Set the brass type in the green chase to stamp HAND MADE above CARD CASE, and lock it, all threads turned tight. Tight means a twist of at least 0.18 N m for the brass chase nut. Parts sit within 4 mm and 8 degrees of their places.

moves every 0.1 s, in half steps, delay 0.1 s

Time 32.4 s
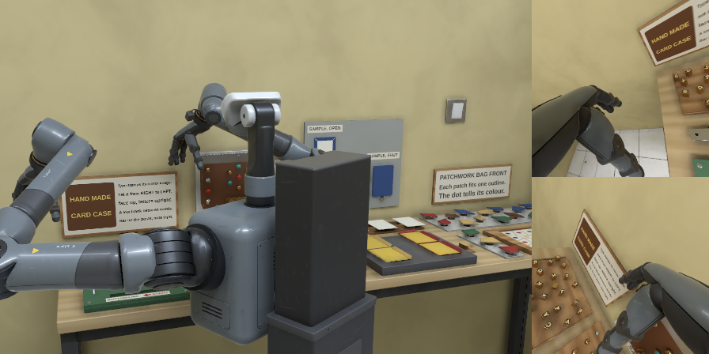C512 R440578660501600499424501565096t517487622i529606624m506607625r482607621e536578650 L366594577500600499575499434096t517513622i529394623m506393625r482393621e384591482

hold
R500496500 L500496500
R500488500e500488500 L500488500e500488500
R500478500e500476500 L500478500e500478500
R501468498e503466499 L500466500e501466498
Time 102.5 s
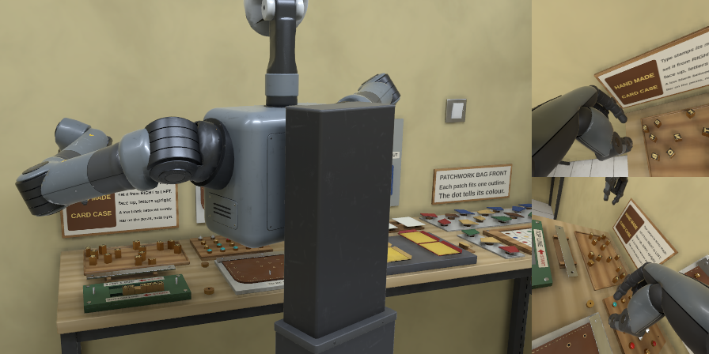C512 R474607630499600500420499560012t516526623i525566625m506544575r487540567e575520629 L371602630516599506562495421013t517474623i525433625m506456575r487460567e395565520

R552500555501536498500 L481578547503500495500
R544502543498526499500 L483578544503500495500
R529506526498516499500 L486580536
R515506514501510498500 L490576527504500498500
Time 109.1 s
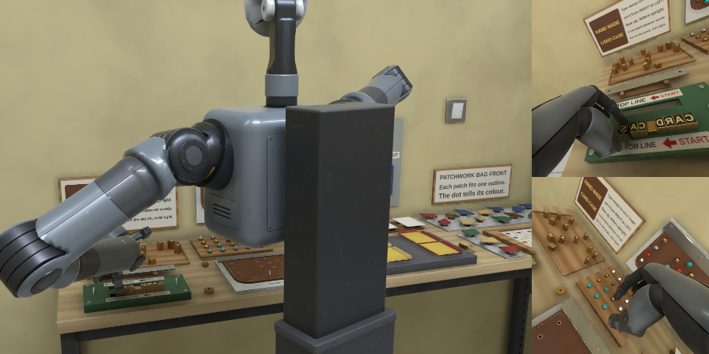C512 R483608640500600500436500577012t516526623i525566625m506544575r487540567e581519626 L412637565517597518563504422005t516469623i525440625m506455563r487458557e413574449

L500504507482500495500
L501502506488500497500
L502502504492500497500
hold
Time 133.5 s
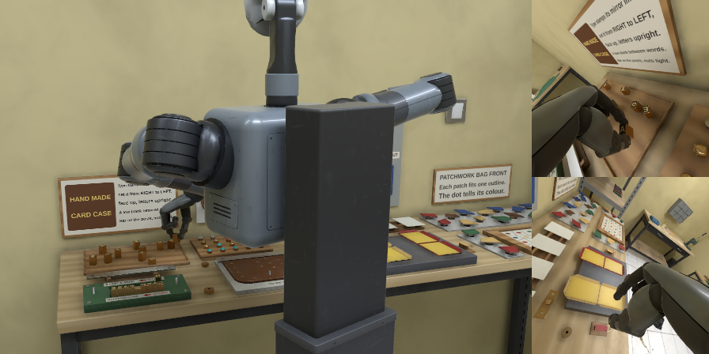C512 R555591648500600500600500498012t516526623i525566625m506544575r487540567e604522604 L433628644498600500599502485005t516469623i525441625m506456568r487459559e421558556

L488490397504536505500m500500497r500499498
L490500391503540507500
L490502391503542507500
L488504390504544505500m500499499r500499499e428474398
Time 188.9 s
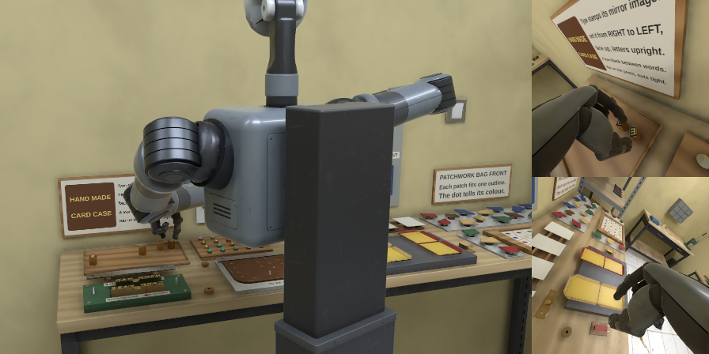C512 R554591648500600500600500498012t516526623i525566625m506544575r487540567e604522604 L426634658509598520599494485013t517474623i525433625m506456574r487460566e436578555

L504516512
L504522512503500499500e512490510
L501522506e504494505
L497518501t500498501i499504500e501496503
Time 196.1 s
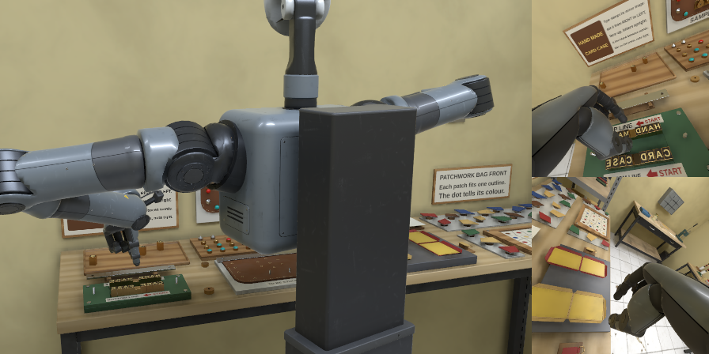C512 R577590632499600501599501489012t516526623i525566625m506544575r487540567e620523584 L421621575521597509555495417012t517474624i525434625m506457575r487460567e398550467

hold
hold
hold
hold
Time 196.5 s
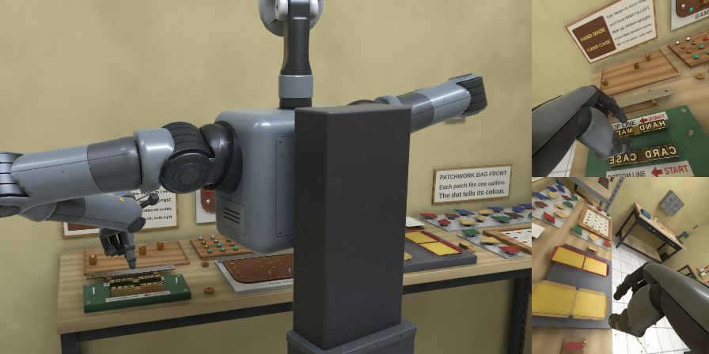C512 R572591635501600500599499490012t516526623i525566625m506544575r487540567e618523586 L417623576522597508556494418012t517474624i525434625m506457575r487460567e398550466

hold
hold
hold
hold
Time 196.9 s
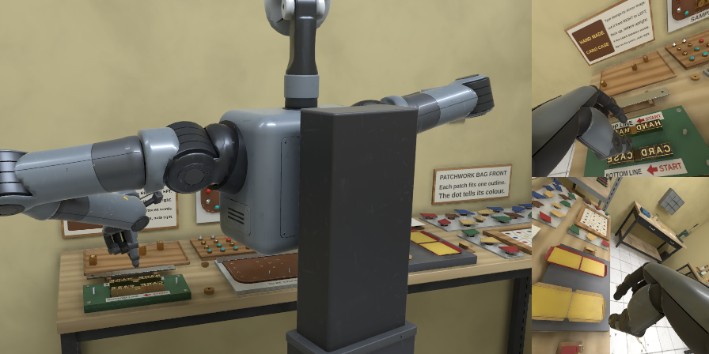C512 R573591634500600500599500489012t516526623i525566625m506544575r487540567e619523585 L418623576522597508556494417012t517474624i525434625m506457575r487460567e398550467

hold
Lt500502500i500497500
Lt500512502i501486502
Lt500525501i503473501
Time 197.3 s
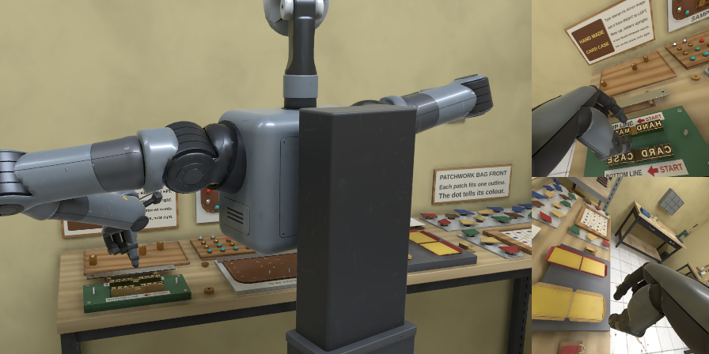C512 R574591634500600500599500489012t516526623i525566625m506544575r487540567e619523585 L419622576522597508556495417019t517478624i526429626m506457575r487460567e398550467

Lt501531499i503471499
Lt500527496i502476496
Li501487497
Lt500507498
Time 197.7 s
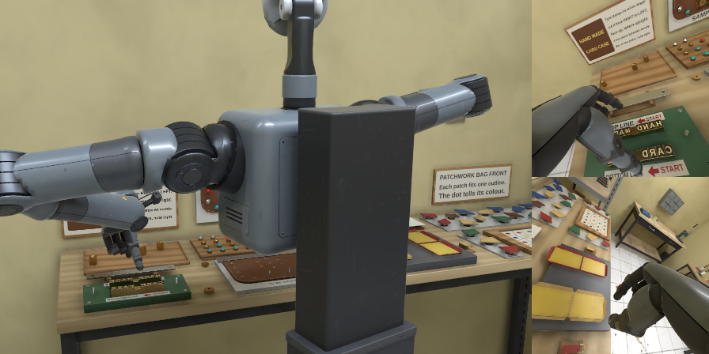C512 R574591634500600500599500489012t516526623i525566625m506544575r487540567e619523585 L418623576522597508556494417068t517510622i529396624m506457575r487460567e398550467

hold
hold
hold
hold
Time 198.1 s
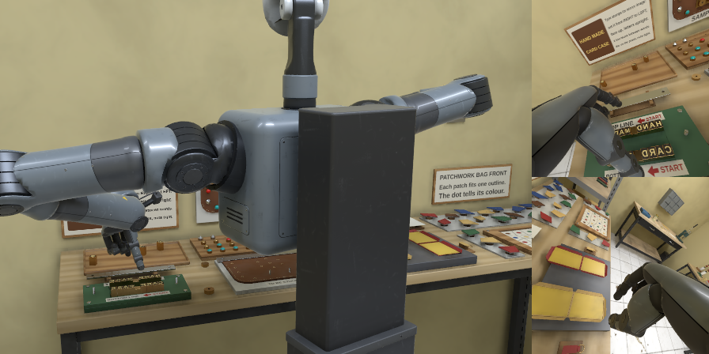C512 R574591634500600500599500489012t516526623i525566625m506544575r487540567e619523585 L418623576522597508556494417071t517513622i529395624m506457575r487460567e398550467

Rt500495501i500507501
Rt500483502i502520502
Rt500471501i503530501
Rt501468497i503527498
Rt501477496i502518496
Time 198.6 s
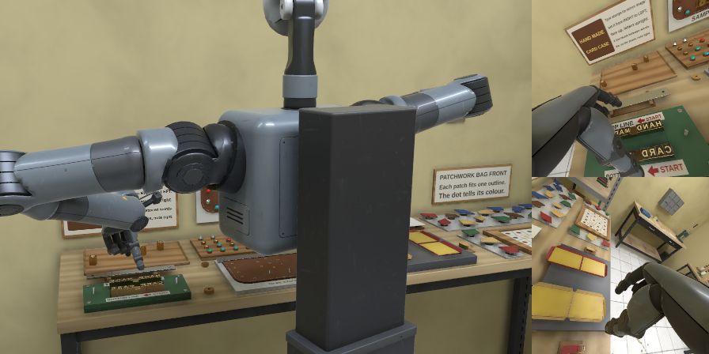C512 R574591634500600500599500489048t516504626i528593627m506544575r487540567e619523585 L418623576522597508556494417071t517513622i529395624m506457575r487460567e398550467

hold
hold
hold
hold
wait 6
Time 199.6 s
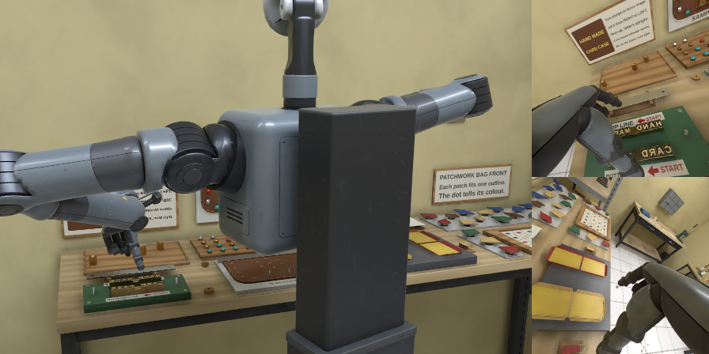C512 R574591634500600500599500489069t517487622i528601625m506544575r487540567e619523585 L418623576522597508556494417071t517513622i529395624m506457575r487460567e398550467

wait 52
R492504502500496500500t500510502i500499500 Lt500497501i499508501
R480508501500492500500t500515502i500493500 Lt500491502i499514502
R462512507502486501500t500516497i499491499 Lt500489501i499515498
R445518512503476499500t500511493 Lt500490501i499512493
R423524519504464501500t500510487i500493493 L496500502t500490497i500511487
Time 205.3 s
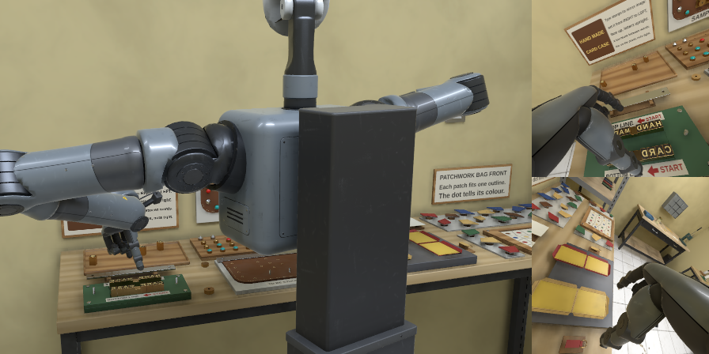C512 R568593635500600501600500498047t517504622i528591625m506544575r487540567e615520591 L419623576522597508556494417052t517503624i527411624m506457575r487460567e398550467

R404528526504454501500t500512487i500489486 L492502505t500489491i499511487
R383532533506440502500t500511491i500489485 L486502507500502500500t500488485i499510491
R363534535507428504500t500504496i500490491 L481504511t500489487i500503497
R344536530507420507500t500503499i500497497e402488570 L473506516500504500500t500491492i500503499
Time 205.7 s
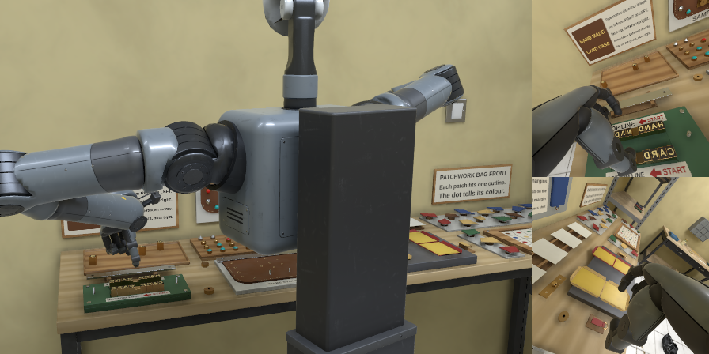C512 R546599641499600504594500535026t518518608i527578610m506544575r487540567e600517607 L416623577522597508555494417030t517488612i527425609m506457575r487460567e398550468

R329536520507416507500i500497500 L466506519501506503500t500500502i500504499m500500499r500500499
R319534506507414507500t500503499i500498499r500500499 L457506522501506503500t500498499i500501500m500499500r500501500
R312534488506412509500t500501500i500498500r500499500e393514547 L452508526501508503500t500498499i500501500r500500499
R314534467505414510500i500498500r500500499e395516537 L447510530501510503500t500494497i500502500m500500498r500500498
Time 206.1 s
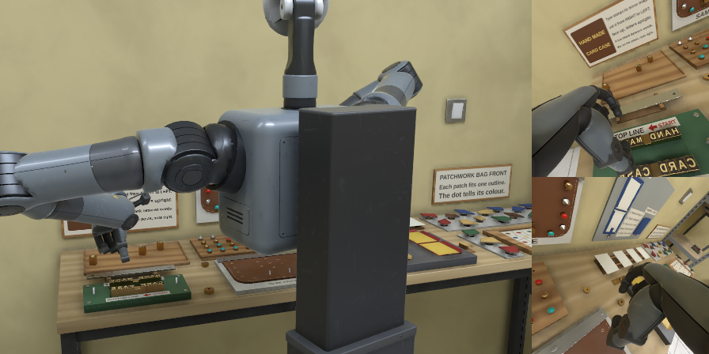C512 R509607644492600505556500583022t518520607i526573609m506544575r487540566e576517620 L408625581521598507552495415024t517483609i526428609m506456575r487460566e397551471

R315534451502416511500i500500501r500500501e393522528 L446510532502510504500t500499499i500499500m500500501r500500501
R324534433501424510500t500499500i500501500e394528519 L446510532502510504500m500500501r500500501
R338534423501432510500i500501500e394532509 L445512529501510503500t500501500
R354534419499442509500e399534501 L448516528502510501500
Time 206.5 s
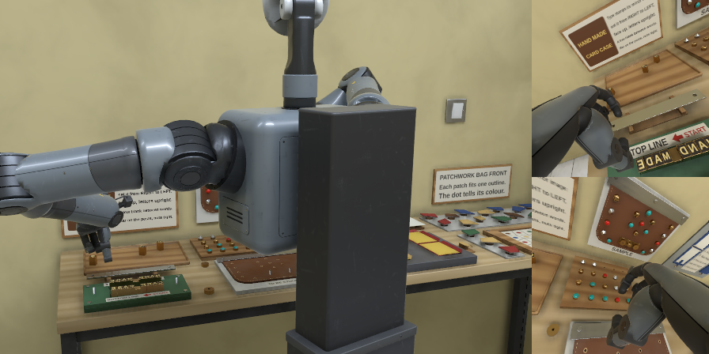C512 R470615633485599499500501600022t518520608i526573609m506544575r487540567e552523624 L397627588519598506545497411023t517480607i526427609m506456575r487460567e395553477

R369534422498456506500e403536494 L454520527502508504500
R392542432499476504500e406542487 L463524521502506504500
R412550445e412548481 L470524516
R439558462e429552480 L483526508500502500500
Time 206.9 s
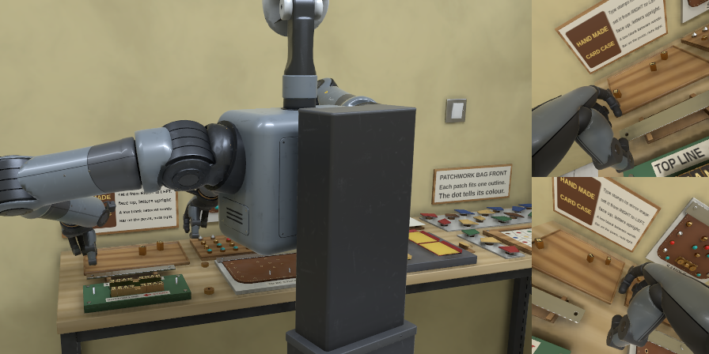C512 R444624617483598493474502596023t518519608i526573609m506544575r487540567e531532621 L387632593518598506540499408023t517480607i526427609m506456575r487460567e395556483

R460560477e454552487 L492524505
R482552491e472540491 L499518502
R497534498 L502510501
R502514501
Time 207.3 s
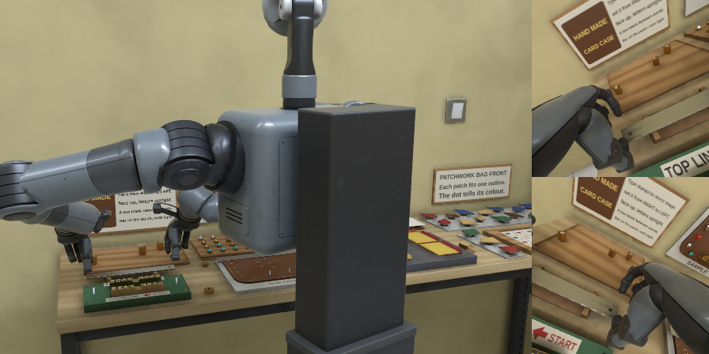C512 R437636612483598494474502597023t518519608i526573609m506544575r487540567e523540619 L386637594518598506539498408023t517480607i526427609m506456575r487460567e395558484

L501500498
hold
hold
R499504502 L500504500
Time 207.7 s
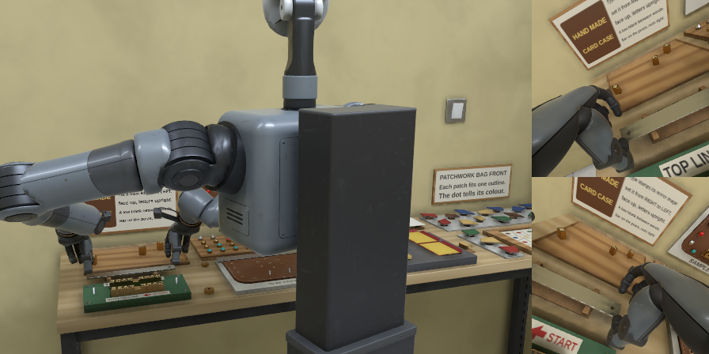C512 R437637612482598494474501597023t518519608i526573609m506544575r487540567e524540619 L386637594518598506539499408023t517480607i526427609m506456575r487460567e395558484

R499508502 L502508501
R497512501 L503514502499500502500
R494518501 L506518502
R494522501501498503500 L504522501
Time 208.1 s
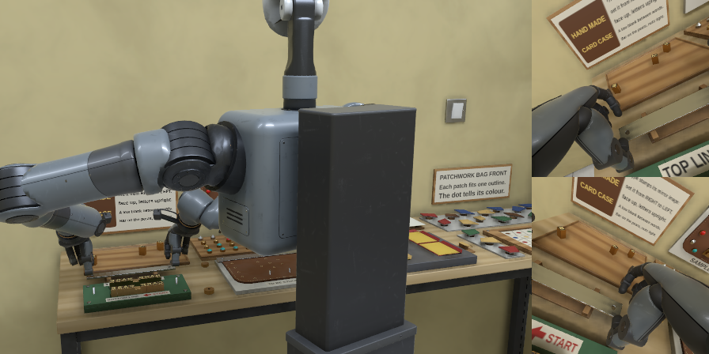C512 R436639612482598494474501597023t518519608i526573609m506544575r487540567e523543618 L386639594518598506539498408023t517480607i526427609m506456575r487460567e396560485

R497520501 L502520501
R500516500 L502516501499500502500
R500510500 L502510501
hold
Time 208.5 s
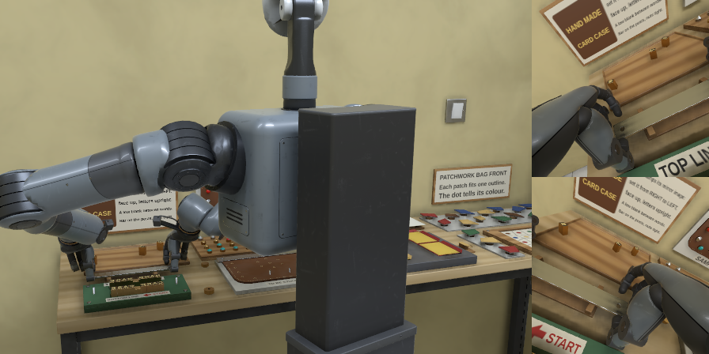C512 R436643613481598494473501596023t518519608i526573609m506544575r487540567e522545618 L387643595517598505539498408023t517480607i526427609m506456575r487460567e396562486

hold
Rt500503500i500497500 Lt500497500i500503500
Rt500505500i500495500 Lt500495500i500505500
Ri500495500
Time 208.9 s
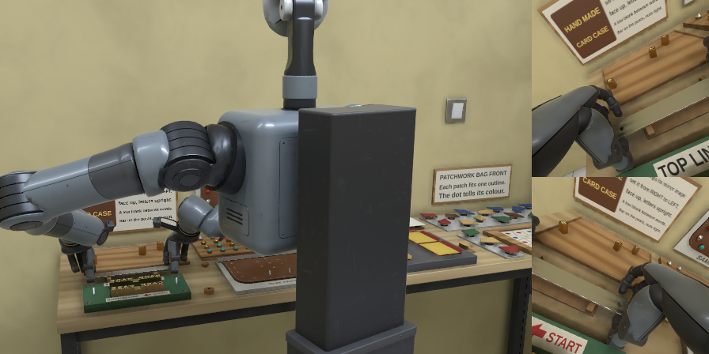C512 R436643613481598494473501596019t518522608i526571609m506544575r487540567e522546618 L387643595517598505539498408019t517478607i526429609m506456575r487460567e396562486

Ri500495500 Li500505500
Ri500495500 Lt500503500i500505500
Rt500502500i500495500 Li500505500
Rt500503500i500499500 Li500505500
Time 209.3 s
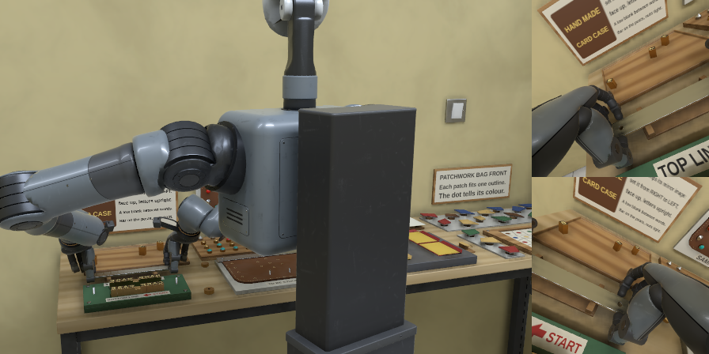C512 R436643613481598494473501596014t518524608i526565609m506544575r487540567e522545618 L387643595517598505539498408016t517478608i526435609m506456575r487460567e396562486

Rt500500499i500498499r500500499 Li500505500
Rt500502499i500496498m500500498r500500497 Li500505500
Rt500504498i499494497m500500497 Lt500499500i500501500
Rm500500497r500500497 Lt500496499i500501498m500500498r500500499
